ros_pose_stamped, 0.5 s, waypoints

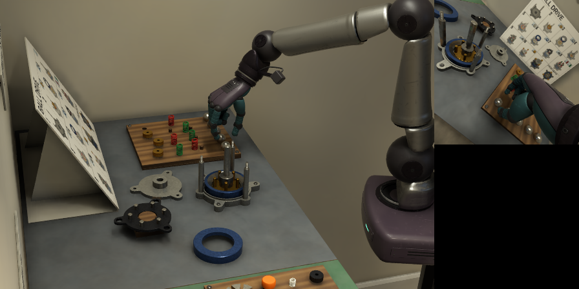R 507 -59 47, 0 0 -100, 86 50 1, 21, tips 15 22 125, 16 72 125, 6 43 75, -10 40 66, -21 39 60. Base. Camera 454 1466 844, 4 -88 -48, -100 -6 3
pose: {position: {x: 0.5073, y: -0.0592, z: 0.0474}, orientation: {x: 0.498, y: 0.867, z: 0.003, w: 0.001}}
gripper: {position: 0.0208}
thumb: {thumb_x: 0.0152, thumb_y: 0.0217, thumb_z: 0.1245}
index: {index_x: 0.0155, index_y: 0.0718, index_z: 0.1254}
middle: {middle_x: 0.0060, middle_y: 0.0433, middle_z: 0.0745}
ring: {ring_x: -0.0099, ring_y: 0.0402, ring_z: 0.0660}
little: {little_x: -0.0213, little_y: 0.0390, little_z: 0.0598}
base: {forward: 0.0000, left: 0.0000, turn_left: 0.000}

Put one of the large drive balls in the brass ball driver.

pose: {position: {x: 0.5065, y: -0.0566, z: 0.0155}, orientation: {x: 0.501, y: 0.865, z: 0.001, w: 0.001}}
thumb: {thumb_x: 0.0150, thumb_y: 0.0216, thumb_z: 0.1245}
index: {index_x: 0.0152, index_y: 0.0711, index_z: 0.1255}
middle: {middle_x: 0.0060, middle_y: 0.0432, middle_z: 0.0746}
ring: {ring_x: -0.0099, ring_y: 0.0402, ring_z: 0.0659}
little: {little_x: -0.0206, little_y: 0.0391, little_z: 0.0598}
base: {forward: 0.0001, left: 0.0001, turn_left: 0.000}
